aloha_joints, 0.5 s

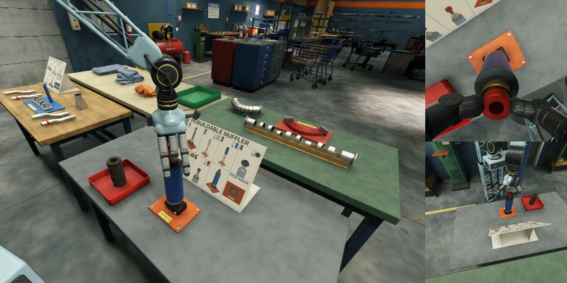R joints -31 34 -54 120 39 46 91, 594 -116 290, 0 0 -100, -75 -66 0, 27, tips 0 -26 157, 30 97 176, 0 24 159, -30 95 176. Torso joints 585. Base. Camera 136 -439 702, 79 30 -54, 38 -92 4
[-0.542, 0.594, -0.944, 2.092, 0.683, 0.804, 1.588, 0.18, 0.000, -0.026, 0.157, 0.030, 0.097, 0.176, 0.000, 0.024, 0.159, -0.030, 0.095, 0.176, 0.585, 0.000, 0.000, 0.000]

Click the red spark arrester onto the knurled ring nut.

[-0.520, 0.612, -0.918, 2.095, 0.707, 0.784, 1.569, 0.08, 0.000, -0.009, 0.149, 0.030, 0.096, 0.176, 0.000, -0.003, 0.144, -0.030, 0.095, 0.176, 0.585, 0.000, 0.000, 0.000]
